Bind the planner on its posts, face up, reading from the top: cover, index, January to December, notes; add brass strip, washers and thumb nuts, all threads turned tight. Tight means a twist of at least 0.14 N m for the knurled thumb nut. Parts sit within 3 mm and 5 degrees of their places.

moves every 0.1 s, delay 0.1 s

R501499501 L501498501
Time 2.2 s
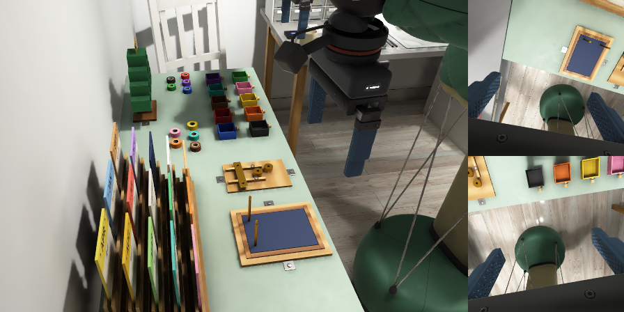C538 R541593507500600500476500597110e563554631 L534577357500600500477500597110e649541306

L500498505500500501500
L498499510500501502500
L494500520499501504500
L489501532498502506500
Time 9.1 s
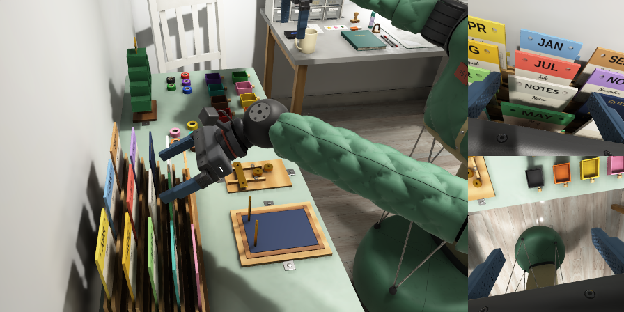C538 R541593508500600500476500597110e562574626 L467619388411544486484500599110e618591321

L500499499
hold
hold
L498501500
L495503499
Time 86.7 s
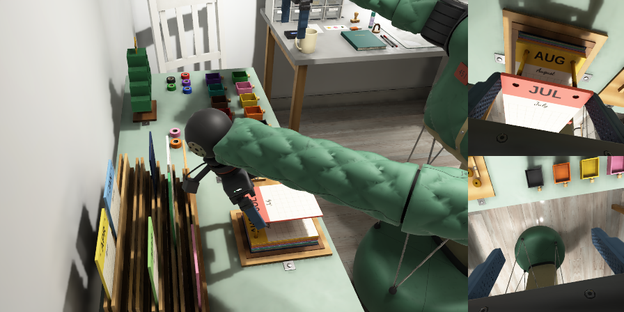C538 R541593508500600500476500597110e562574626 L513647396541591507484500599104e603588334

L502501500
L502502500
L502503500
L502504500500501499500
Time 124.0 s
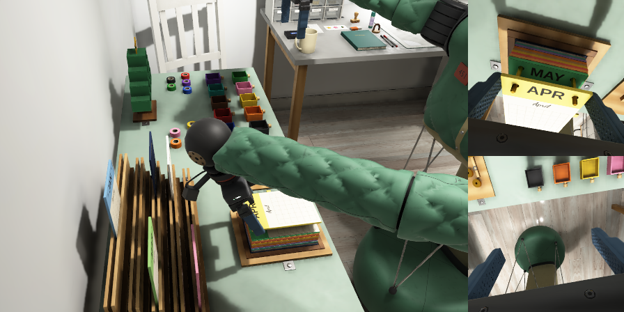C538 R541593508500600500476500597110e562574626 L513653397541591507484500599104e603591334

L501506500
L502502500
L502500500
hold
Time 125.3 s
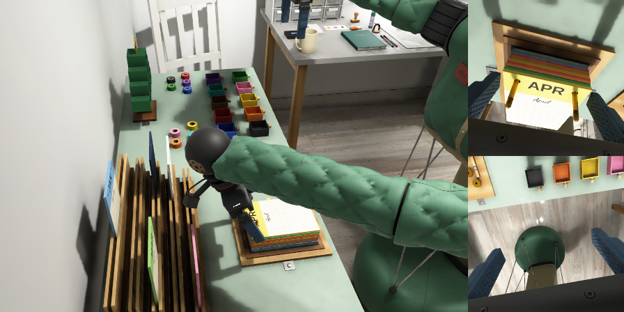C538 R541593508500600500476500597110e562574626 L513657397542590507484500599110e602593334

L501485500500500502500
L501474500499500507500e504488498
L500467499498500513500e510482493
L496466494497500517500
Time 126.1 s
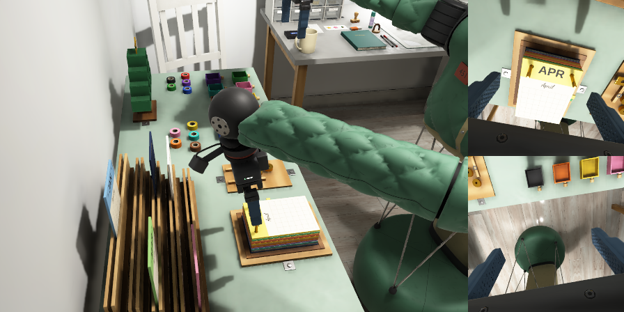C538 R541593508500600500476500597110e562574626 L509640393513599502484500599110e612583327

L481489479496500519500
L481490480496500519500
L481490480497500519500e511502492
L481489481497501519500
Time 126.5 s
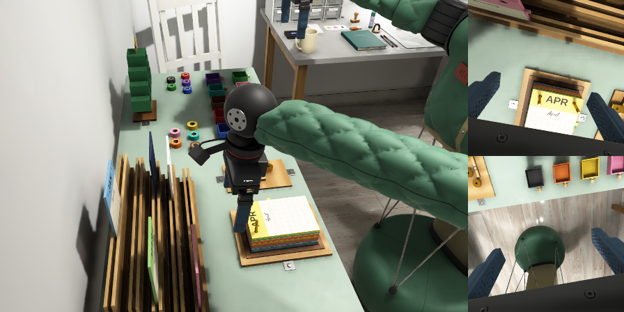C538 R541593508500600500476500597110e562574626 L500635384484599497484500599110e619582322

L481488480497500519500
L481488481497500519500
L481488479496500519500
L481488480496500519500
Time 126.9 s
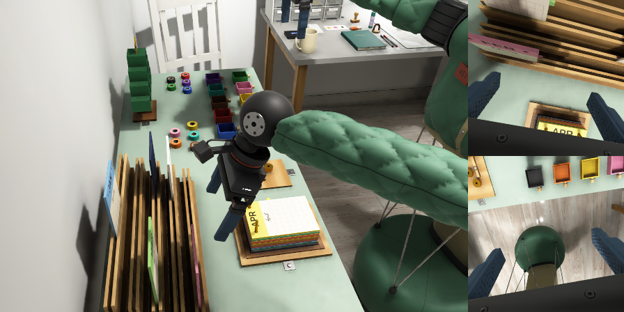C538 R541593508500600500476500597110e562574626 L491631376458590493484500599110e625583317

L481488480497500520500
L482487481497500519500
L483487481496500519500
L482486481496500519500
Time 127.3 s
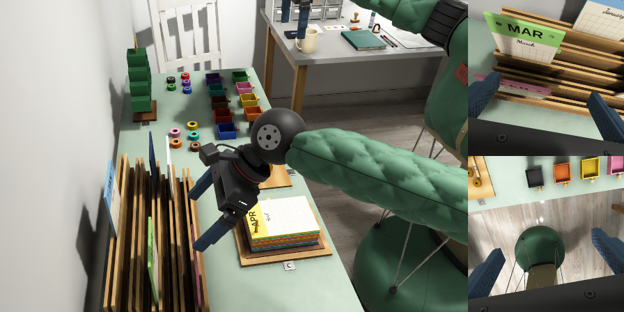C538 R541593507500600500476500597110e562574626 L483626367434575490484500599110e631587313

L483487482497500519500
L484487482497500518500e502511498
L486488484497500516500e500512499
L490490489498500512500
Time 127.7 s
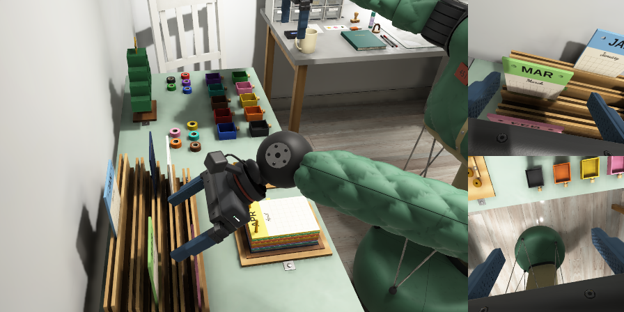C538 R541593507500600500476500597110e562575626 L474621358415551486484500599110e635592310

L494494493499500508500
hold
hold
hold
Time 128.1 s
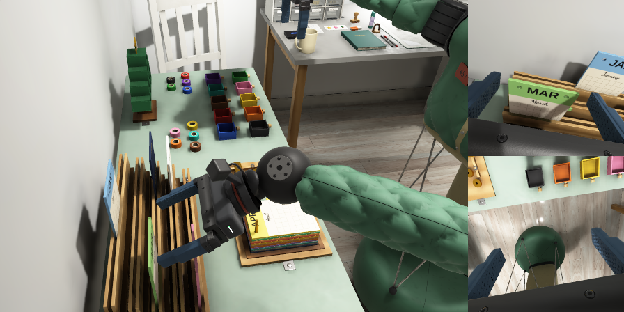C538 R541593507500600500476500597110e562574626 L471619355411543486484500599110e636594310

hold
hold
L501498501
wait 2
L498500501
L495502500
L492507500
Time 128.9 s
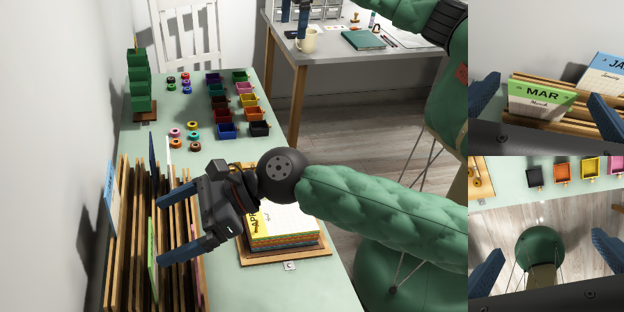C538 R541593507500600500476500597110e562574626 L470619355411543486484500599110e635594310

L490511500
L491513500
L494513499
L498510500
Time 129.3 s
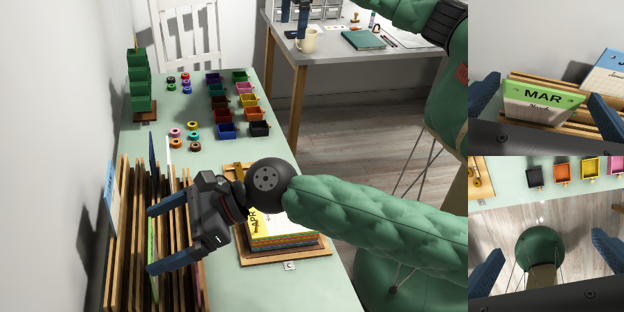C538 R541593507500600500476500597110e562574626 L466625355411543486484500599110e632597311

L500507500
L500502500
hold
hold
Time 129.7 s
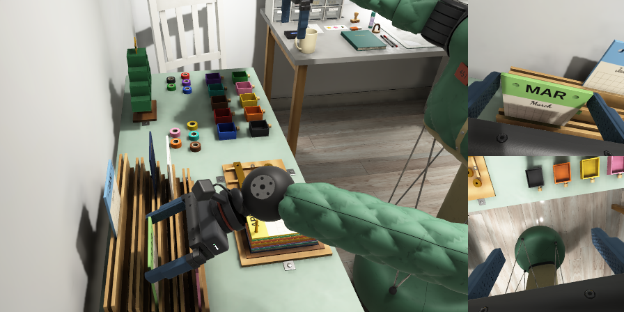C538 R541593507500600500476500597110e562574626 L466628355411543486484500599110e631599312

hold
L501498501500500501490
hold
hold
hold
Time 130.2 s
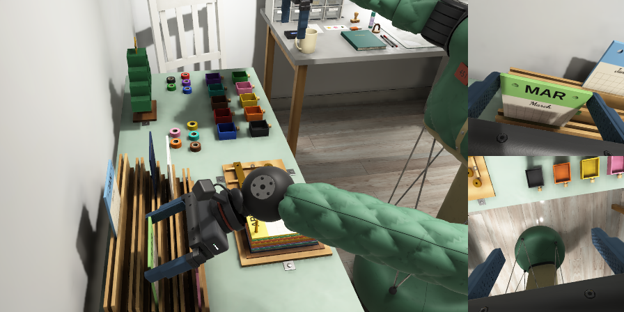C538 R541593507500600500476500597110e562574626 L466628355410542486484500599104e631599312

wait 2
L501496501
L501490501
L501482501
L502476500
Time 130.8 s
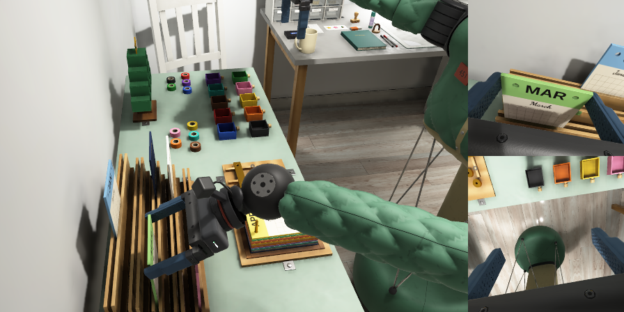C538 R541593507500600500476500597110e562574626 L465626355410542486484499599104e631598312

L502470500
L501465501e493482505
L500459501e492479506
L501450501e493479506
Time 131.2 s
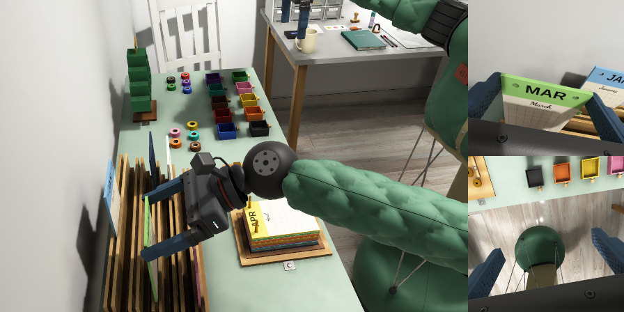C538 R541593507500600500476500597110e562574626 L466613355410542486484500599104e632593312

L502447502500500498500
L503444504500500496500
L506456507501500492500
L510477510502500487500
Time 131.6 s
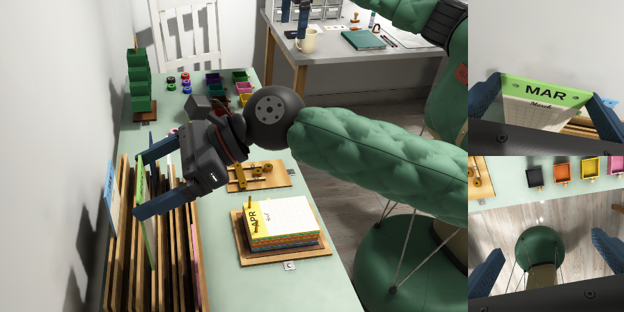C538 R541593507500600500476500597110e562575626 L466591356412546486484500599104e631582314

L513495512503500483500
L514503513503500482500
L514505512503500482500
L515505513503500481500
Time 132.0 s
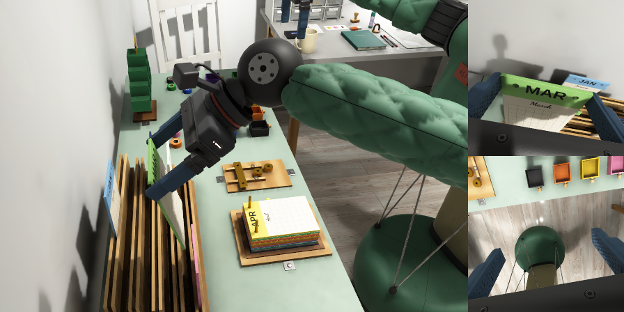C538 R541593507500600500476500597110e562575626 L471590360426566488484500599104e628574317

L515504514503500481500
L515504513503500482500
L516506513504500481500
L518509515504500481500
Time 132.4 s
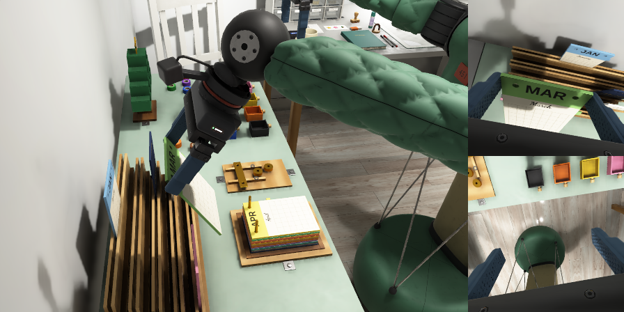C538 R541593507500600500476500597110e562575626 L478593366447584492484500599104e623570322

L519514516503499482500
L521520518503500482500e481500514
L523526520503500481500
L525530522503500481500
